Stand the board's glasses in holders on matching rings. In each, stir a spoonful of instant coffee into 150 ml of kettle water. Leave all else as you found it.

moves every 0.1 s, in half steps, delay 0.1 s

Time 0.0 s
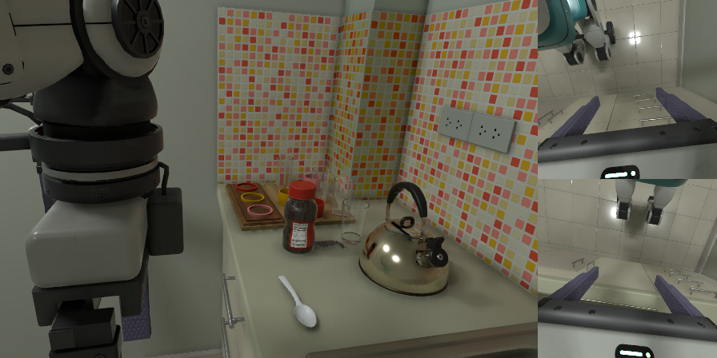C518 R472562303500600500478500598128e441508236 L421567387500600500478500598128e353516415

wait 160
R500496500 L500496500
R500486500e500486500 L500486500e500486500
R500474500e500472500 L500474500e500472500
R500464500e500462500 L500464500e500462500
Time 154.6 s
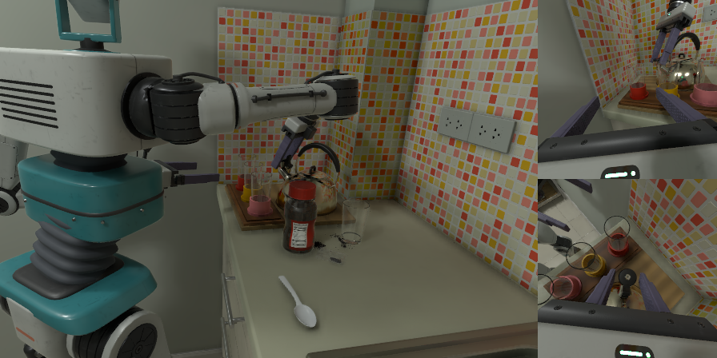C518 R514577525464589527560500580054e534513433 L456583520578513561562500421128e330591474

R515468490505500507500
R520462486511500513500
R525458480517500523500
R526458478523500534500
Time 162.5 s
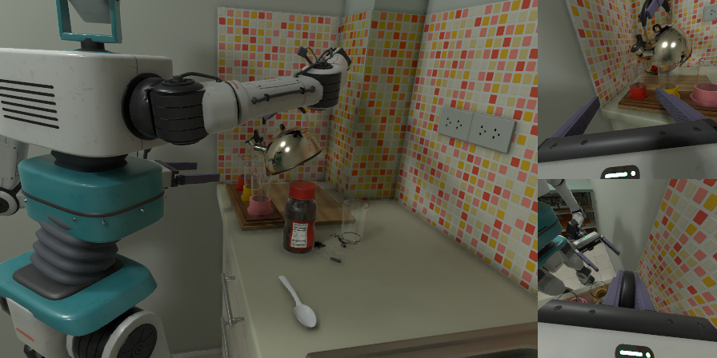C518 R500539529427565521529500596021e527509445 L456583521578513561562500421128e330591474

Re497492499
hold
hold
R497494499497500493500
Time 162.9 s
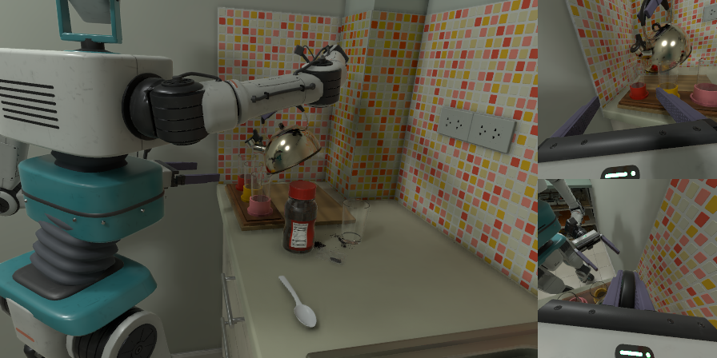C518 R500539530428566521529500596021e527508444 L456583521578513561562500421128e330591474

R494492500496500489500
R492490501498500488500
R492492501498500488500
R497494497
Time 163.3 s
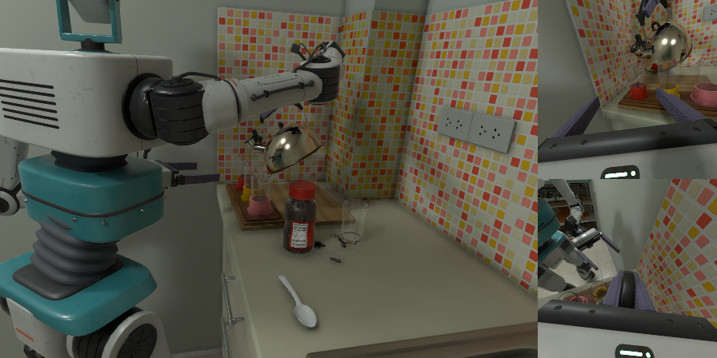C518 R498538530431570521529500596021e526506445 L456583521578513561562500421128e330591474

hold
hold
hold
hold
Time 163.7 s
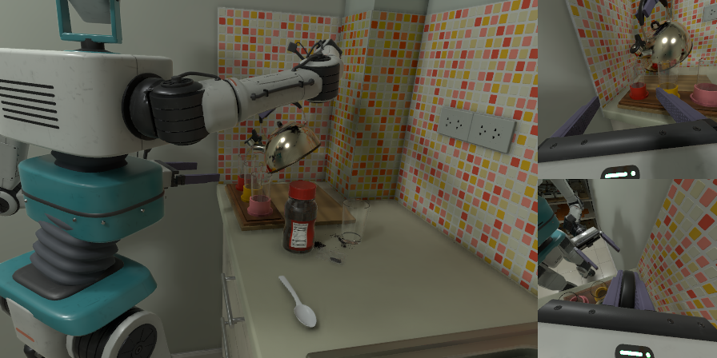C518 R498538530433571520529500596021e526506445 L456583521578513561562500421128e330591474

hold
R499494498498500494500
R497494499497500493500
R497492499
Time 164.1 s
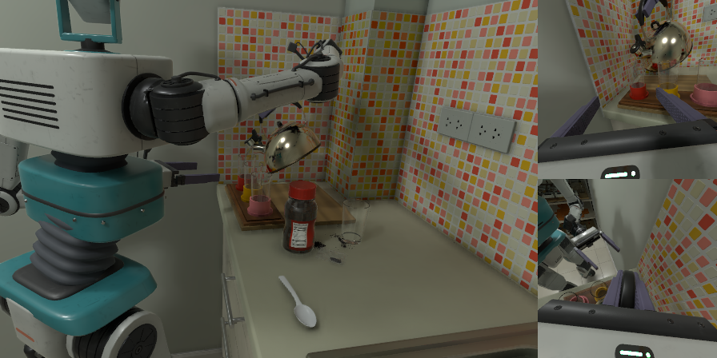C518 R498538530433571520529500596021e526505445 L456583521578513561562501421128e330591474

R497492499500500494500
R499492498499500492500
R499492498497500493500
R497492499497500493500
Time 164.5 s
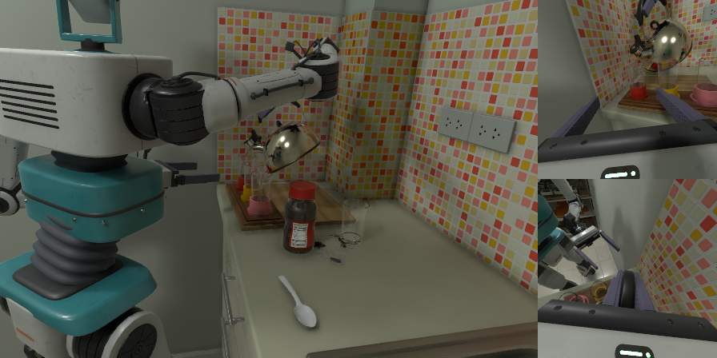C518 R497538530434573520529500596021e525505445 L456583521578513561562500421128e330591474

R497494499
R497494499
R499494498497500493500
R497492499
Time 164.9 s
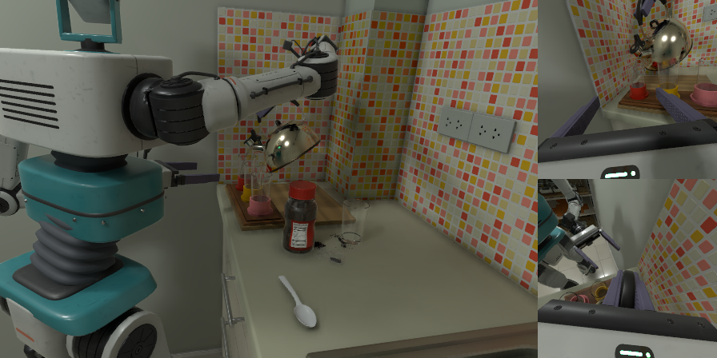C518 R496538531436574519529500596021e525504445 L456583521578513561562500421128e330591474

R497492499499500492500
R497494499499500492500
R501494497497500493500
hold
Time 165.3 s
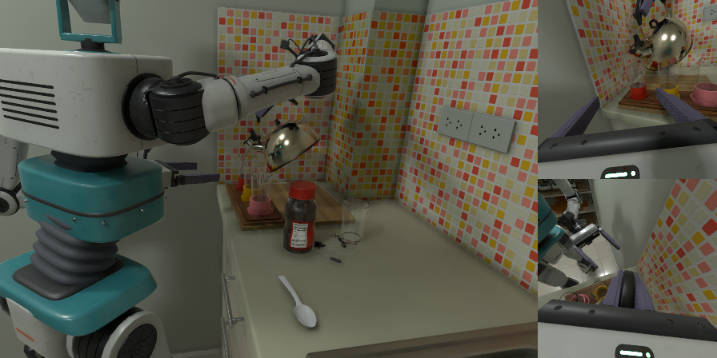C518 R496538531438576519529500596021e524503446 L456583521578513561562500421128e330591474

hold
hold
hold
hold
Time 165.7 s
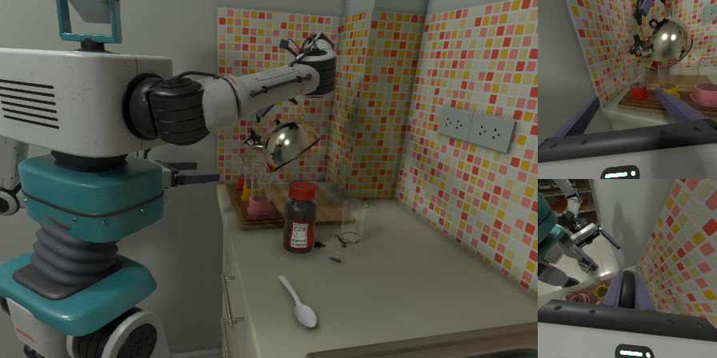C518 R496538531438576518529500596021e524503446 L456583521578513561562500421128e330591474

hold
hold
hold
hold
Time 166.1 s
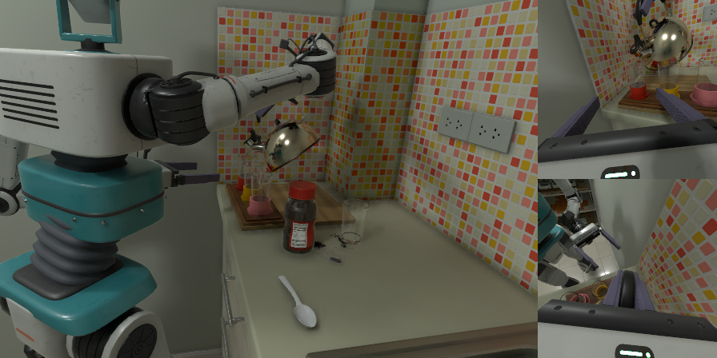C518 R496538531438576518529501596021e524503446 L456583521578513561562500421128e330591474

hold
hold
hold
hold
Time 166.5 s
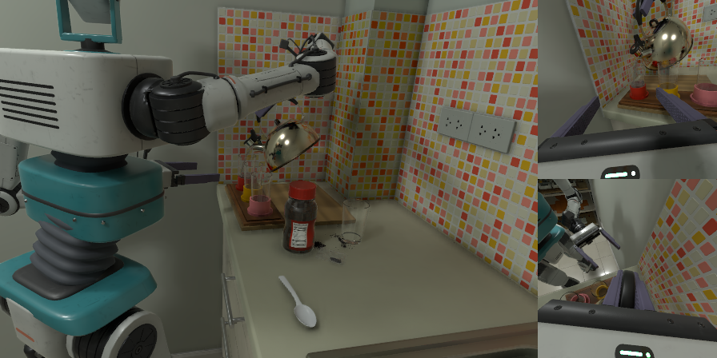C518 R496538531438576518529501596021e524503446 L456583521578513561562500421128e330591474

hold
hold
hold
hold
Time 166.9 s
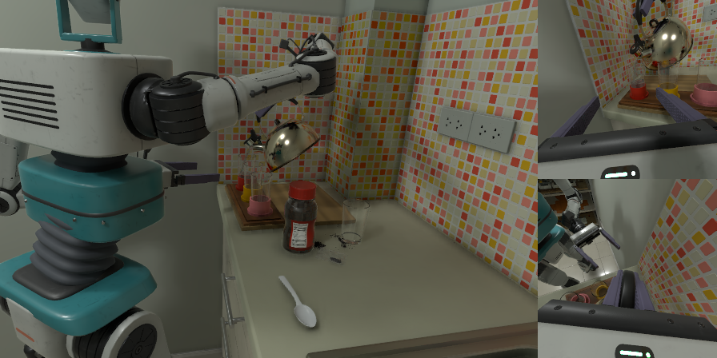C518 R496538531438576518529501596021e524503446 L456583521578513561562500421128e330591474

hold
hold
hold
hold
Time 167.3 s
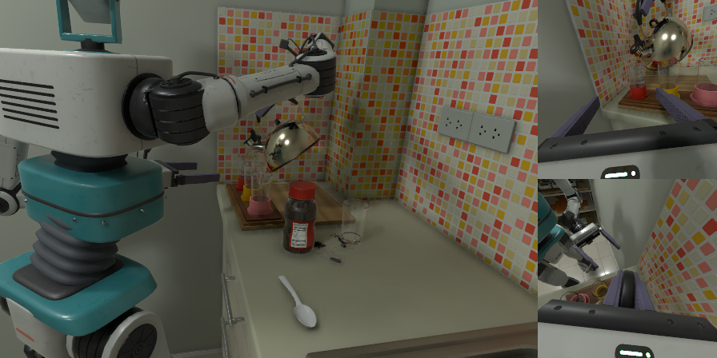C518 R496538531438576518529501596021e524503446 L456583521578513561562500421128e330591474

hold
hold
hold
hold
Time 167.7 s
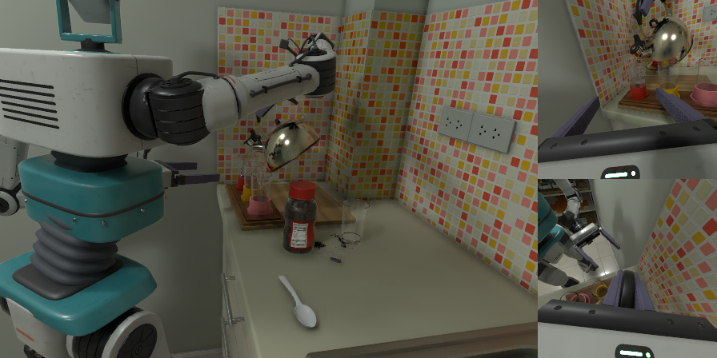C518 R496538531438576518529501596021e524503446 L456583521578513561562500421128e330591474

hold
hold
hold
hold
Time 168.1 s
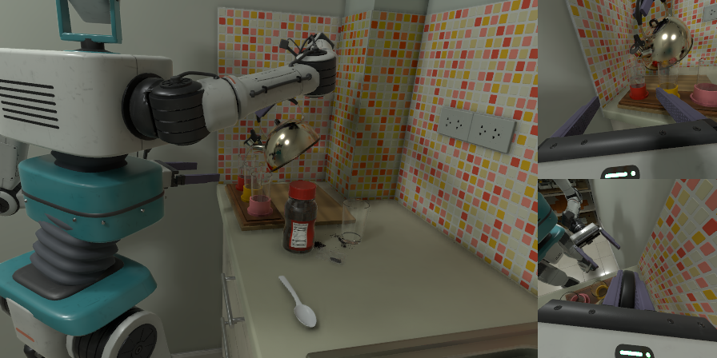C518 R496538531438576518529500596021e524503446 L456583521578513561562500421128e330591474

hold
hold
hold
R499494498
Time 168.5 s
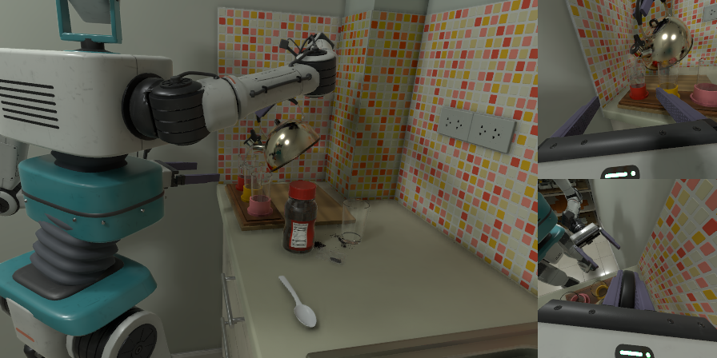C518 R496538531438576518529501596021e524503446 L456583521578513561562500421128e330591474

hold
hold
hold
hold
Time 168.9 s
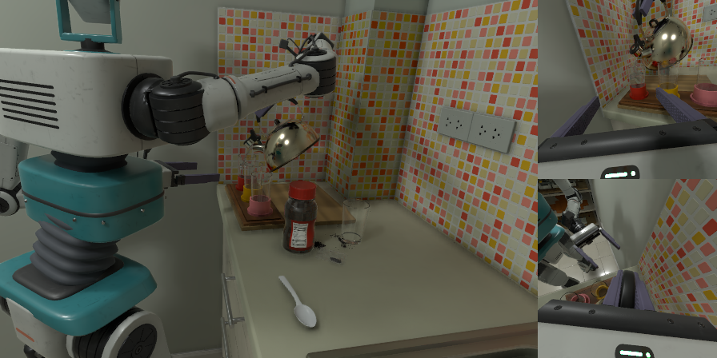C518 R495538531438576518529501596021e524503446 L456583521578513561562500421128e330591474

hold
hold
hold
hold
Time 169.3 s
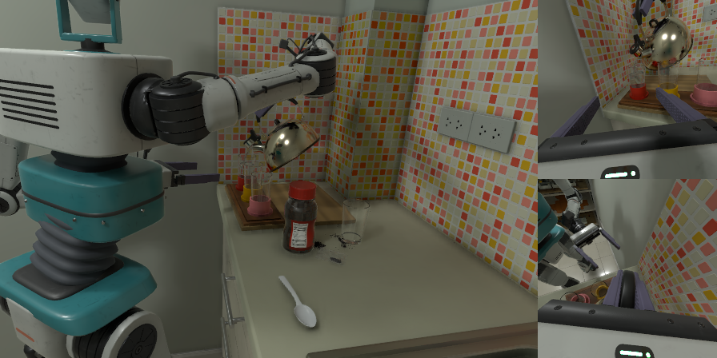C518 R495538531438576518529501596021e524503446 L456583521578513561562500421128e330591474

hold
hold
R503494497499500498500
R507494497500500500500
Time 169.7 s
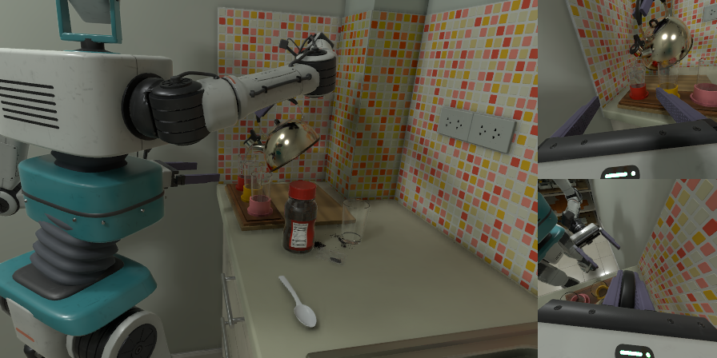C518 R495538531438576518529501596021e524503446 L456583521578513561562500421128e330591474

R513496495501500504500
R515496494503500509500
R516498492504500511500
R516498492503500509500
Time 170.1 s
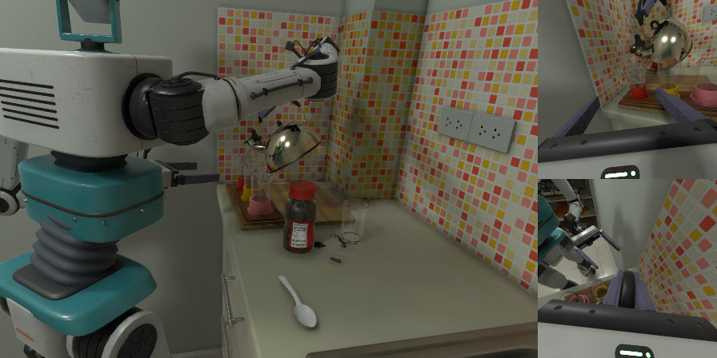C518 R497538530433572520528500596021e525505445 L456583521578513561562500421128e330591474

R517498494503500507500
R511496496503500507500
R507498495501500504500
hold
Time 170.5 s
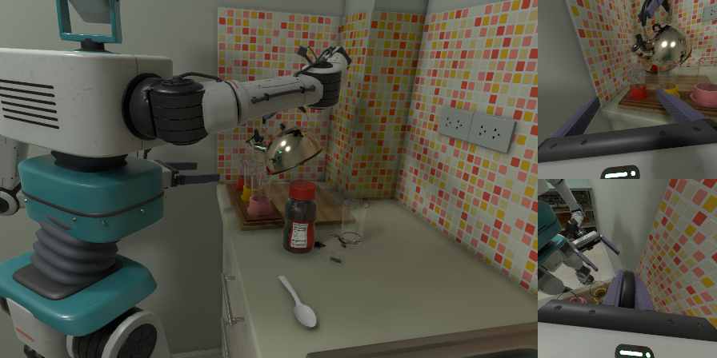C518 R501539529426564522529500596021e527509444 L456583521578513561562500421128e330591474

hold
hold
R499494498499500498500
hold
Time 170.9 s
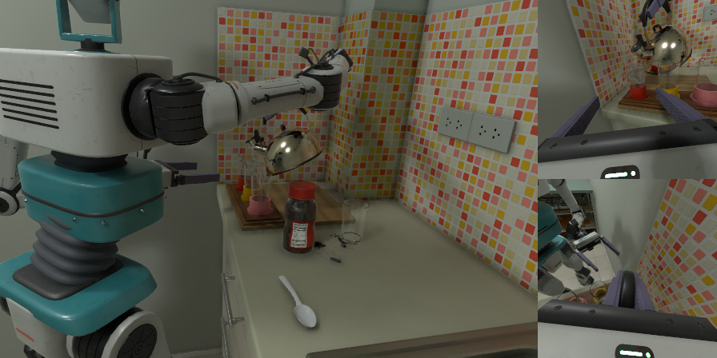C518 R501539529426563522528500596021e527510444 L456583521578513561562501421128e330591474

hold
hold
hold
hold
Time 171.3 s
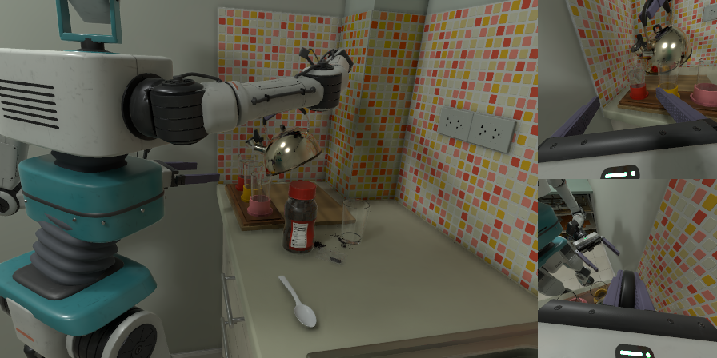C518 R501539529426563522528500596021e527510444 L456583521578513561562501421128e330591474

hold
hold
hold
hold
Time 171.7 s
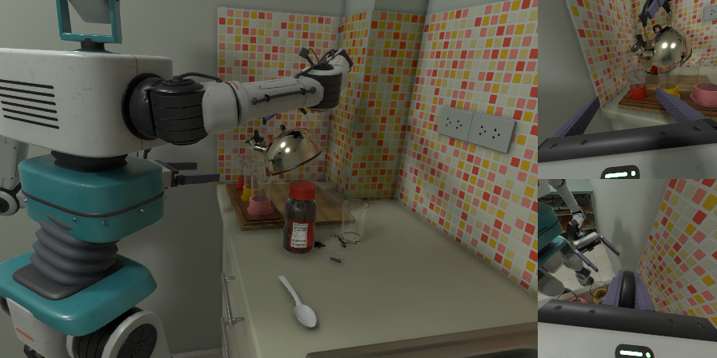C518 R501539529426563522528500596021e527510444 L456583521578513561562500421128e330591474

R502494493
R503492486499498498500
R507490474499496498500
R510488464499496496500
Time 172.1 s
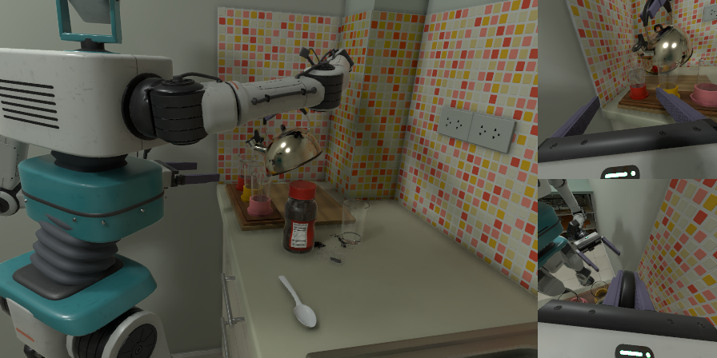C518 R501539528425563522528500596021e528510443 L456583521578513561562500421128e330591474

R513486455499496496500e518494463
R514488446499494498500e520492456
R513494444e522496449
R514498446e522500449
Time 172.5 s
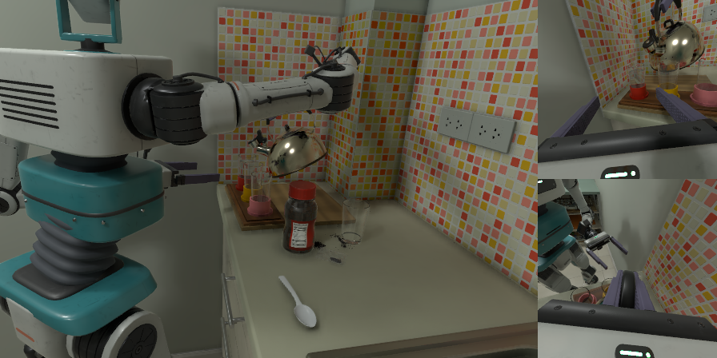C518 R504537518424563519525501597021e532510435 L456583521578513561562500421128e330591474

R512500451500498496500e518504451
R510502458e514504463
R507500472e507500474
R504498483e503496486
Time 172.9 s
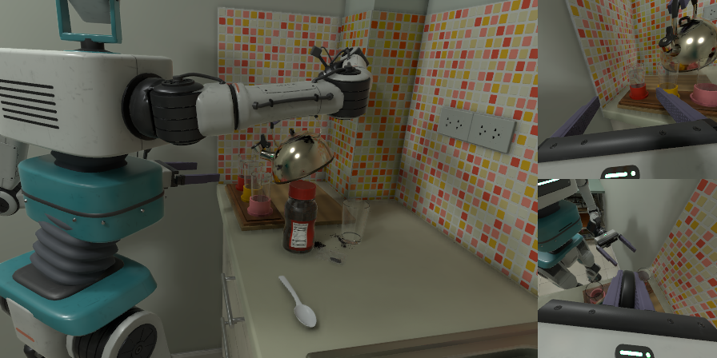C518 R506539508425563519524500597021e537511424 L456583520578513561562501421128e330591474

R501496491e502496493
R500494496e500496500
Re499494503
hold
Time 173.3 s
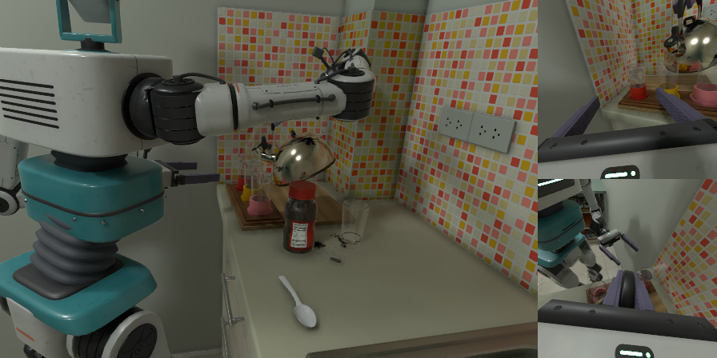C518 R507539505425563518524500597021e537511422 L456583520578513561562501421128e330591474

hold
R497494499498500494500
R494494500497500491500
R490492502498500488500
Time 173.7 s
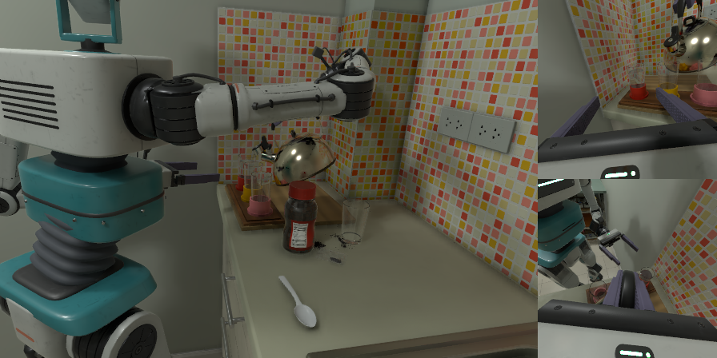C518 R507539505425563518524500597021e537511422 L456583520578513561562500421128e330591474

R490492502498500488500
R490492502497500486500
R490492502497500486500
R490492502498500488500
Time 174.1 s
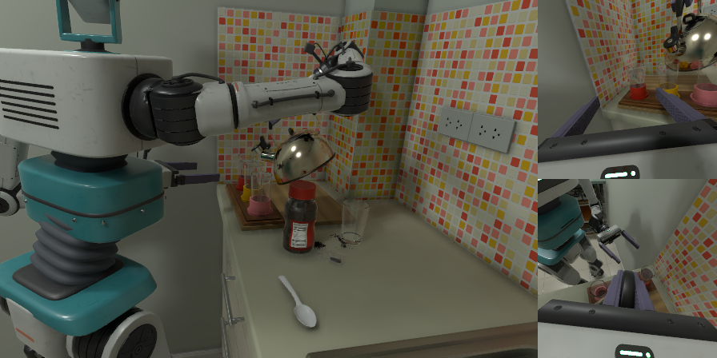C518 R504539506430570517524501597021e537508423 L456583520578513561562501421128e330591474

R492492501498500490500
R496494500499500492500
R497494499497500493500
R499494498497500493500
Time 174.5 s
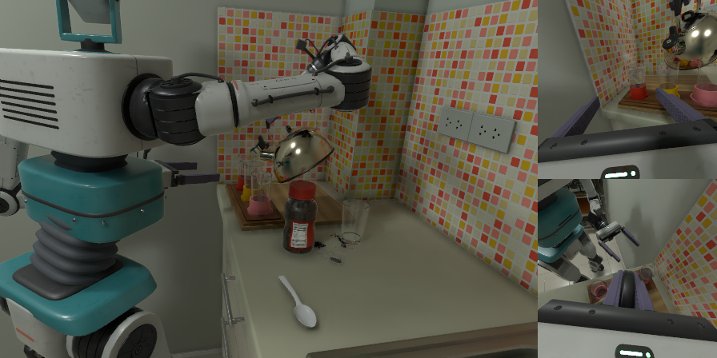C518 R502538507434573516524500597021e536507424 L456583520578513561562500421128e330591474

R498494501
R498494501500500494500
R497494499499500492500
hold
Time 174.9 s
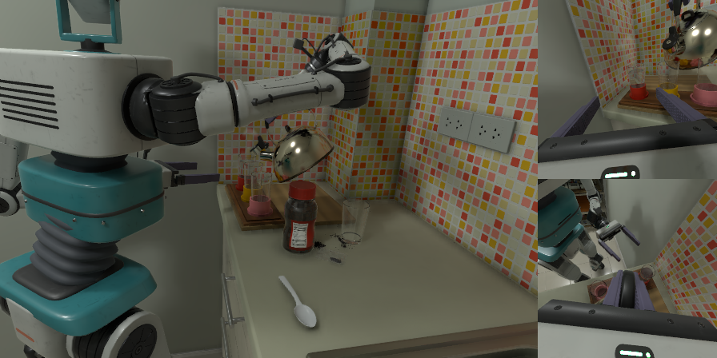C518 R502538507436575515524500597021e536506424 L456583520578513561562500421128e330591474

R497492499497500493500
R497494499497500493500e496488501
R497494499499498492500e496488501
R497494499499498492500
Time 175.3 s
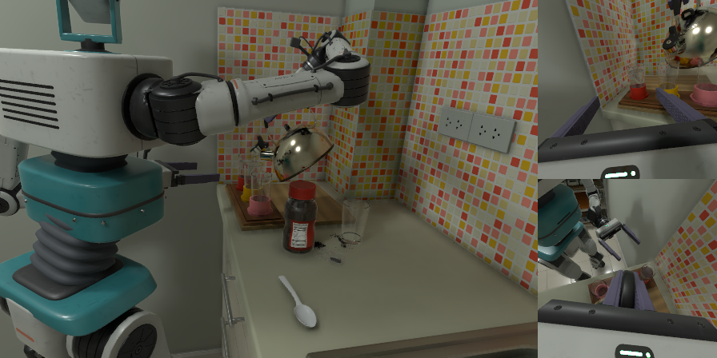C518 R501538507438577515524501597021e536505424 L456583521578513561562501421128e330591474

R497494499497500493500
R497494499497500493500
R498494501499500492500
R498494501
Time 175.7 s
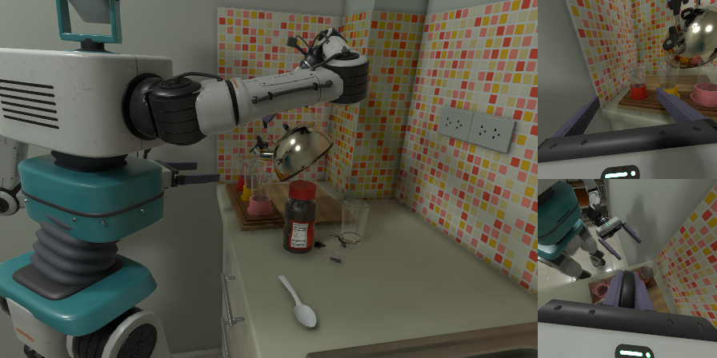C518 R500538507440579514523501597021e535504425 L456583521578513561562501421128e330591474

R497494499499500492500
R497494499
R497494499497500493500
R497494499497500493500
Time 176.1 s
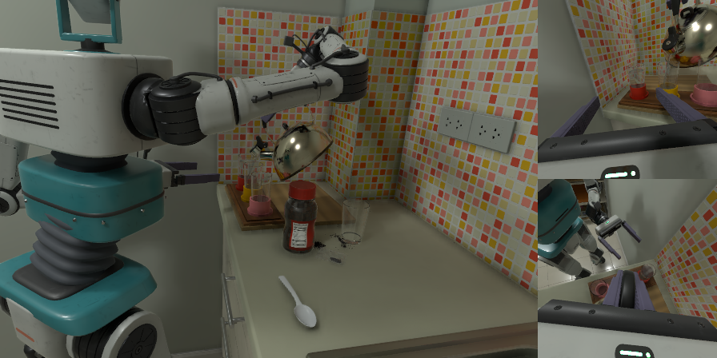C518 R500538507442580514523500597021e535503425 L456583520578513561562501421128e330591474

R497494499499500492500
R497494499499500492500
hold
hold
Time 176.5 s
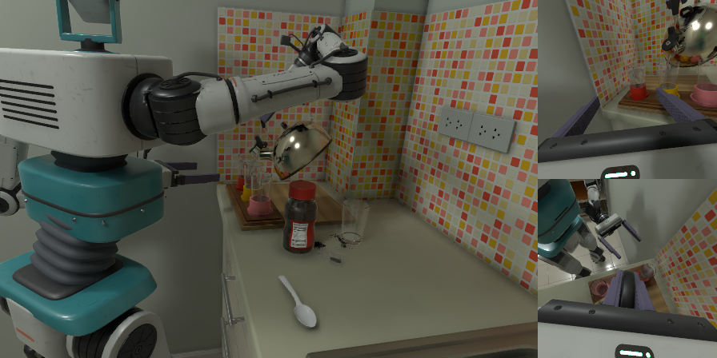C518 R499538507444582513523500597021e535502426 L456583520578513561562501421128e330591474

hold
hold
hold
hold
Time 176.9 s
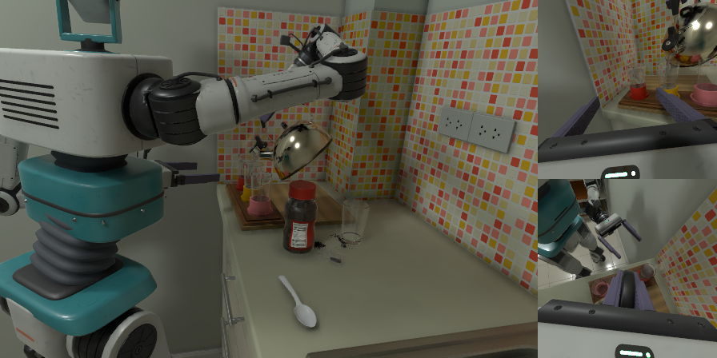C518 R499538507444582513523500597021e535502426 L456583520578513561562501421128e330591474

hold
hold
hold
hold
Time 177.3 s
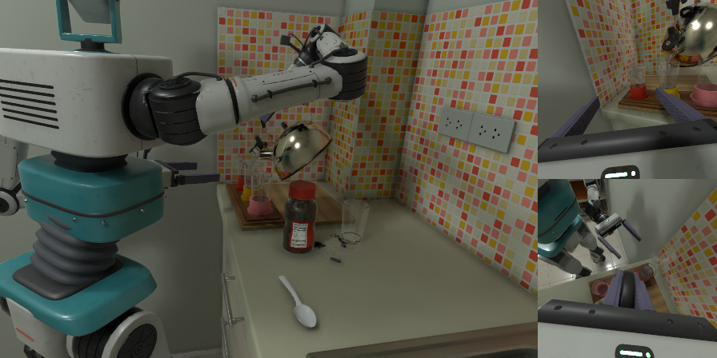C518 R499538507444582513523500597021e535502426 L456583520578513561562501421128e330591474

hold
hold
hold
hold
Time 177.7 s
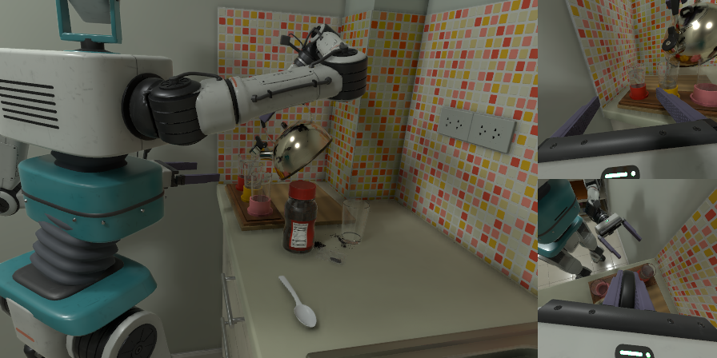C518 R499538507444582513523500597021e535502426 L456583520578513561562501421128e330591474

hold
hold
hold
hold
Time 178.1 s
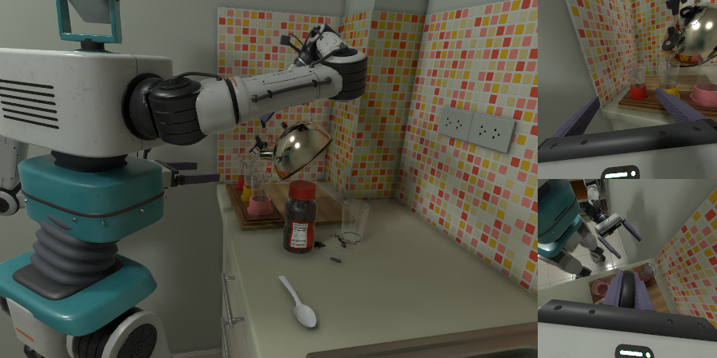C518 R499538507444582513523500597021e535502426 L456583520578513561562501421128e330591474

hold
hold
hold
hold
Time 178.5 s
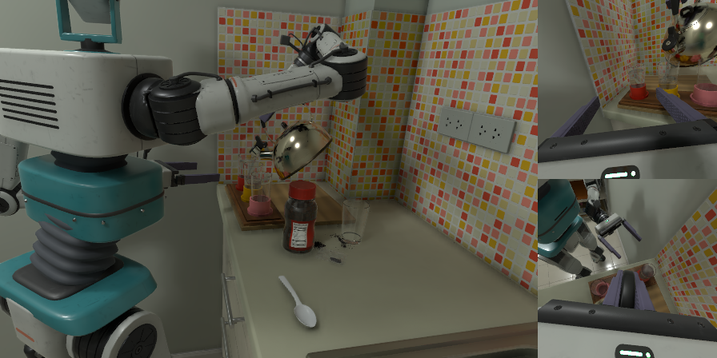C518 R499538507444582513523500597021e535502426 L456583520578513561562501421128e330591474

hold
hold
hold
hold
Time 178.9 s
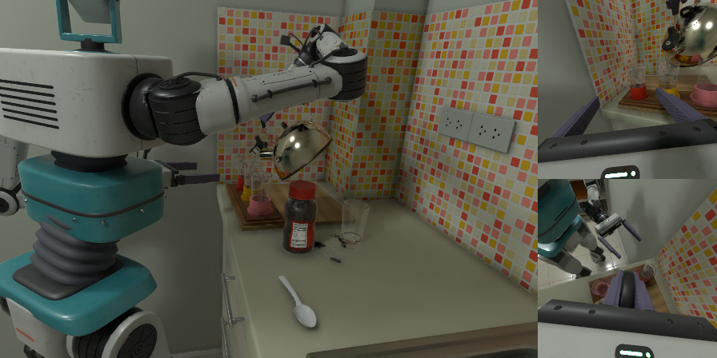C518 R499538507444582513523500597021e534502426 L456583520578513561562501421128e330591474

hold
hold
hold
hold
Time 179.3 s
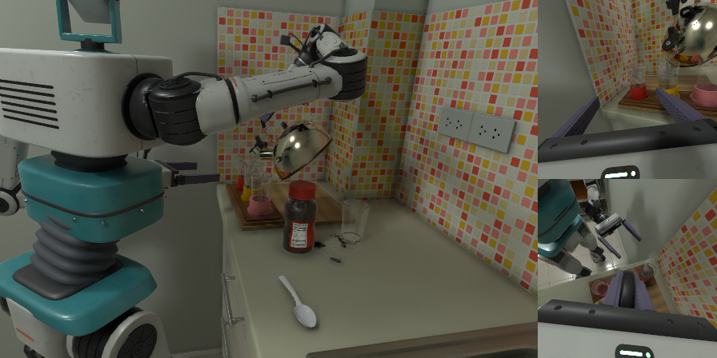C518 R499538507444582513523500597021e534502426 L456583520578513561562501421128e330591474

hold
hold
hold
hold
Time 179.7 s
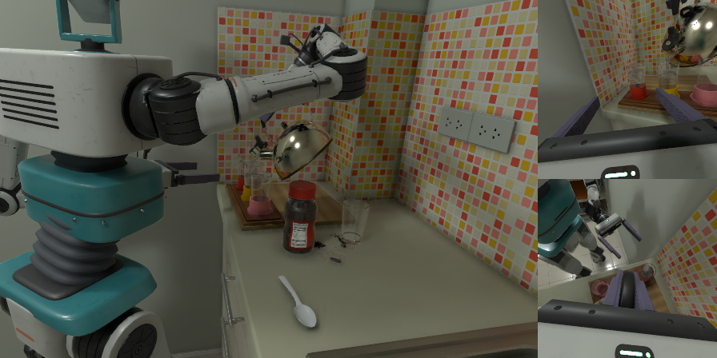C518 R499538507444582513523500597021e534502426 L456583520578513561562501421128e330591474

hold
hold
hold
hold
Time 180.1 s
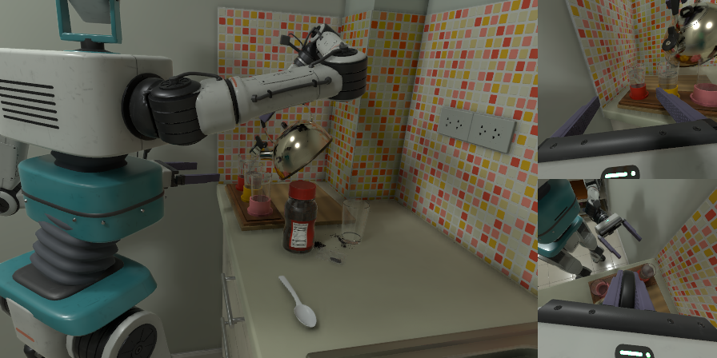C518 R499538507444582513523500597021e534502426 L456583520578513561562500421128e330591474

hold
hold
hold
R506494498500500500500
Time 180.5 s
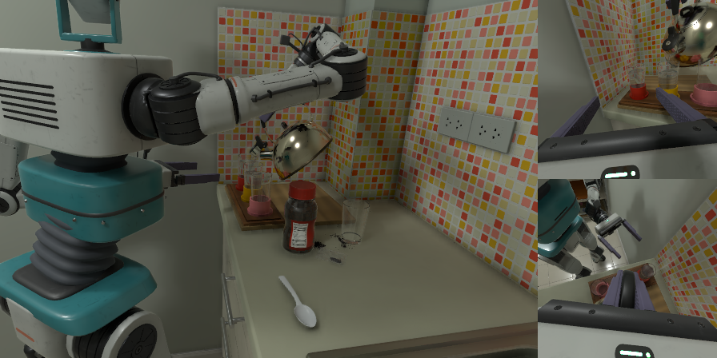C518 R499538507444582513523500597021e534502426 L456583520578513561562501421128e330591474

R513496495502500506500
R517498494503500509500
R519498493502500512500
R518496496502500510500
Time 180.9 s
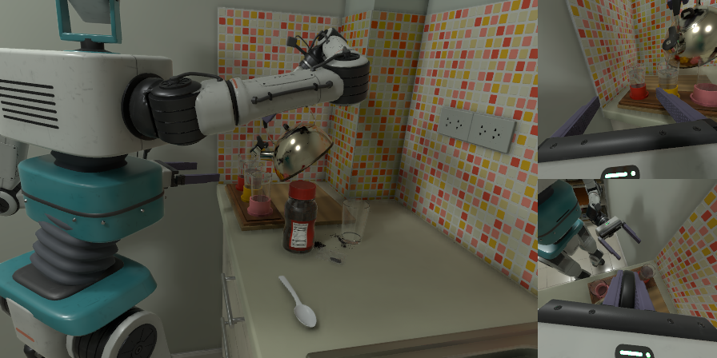C518 R501538507439577515523500597021e536505424 L456583520578513561562500421128e330591474

R516496496502500510500
R513496495503500509500
R513500495503500507500
R507498497
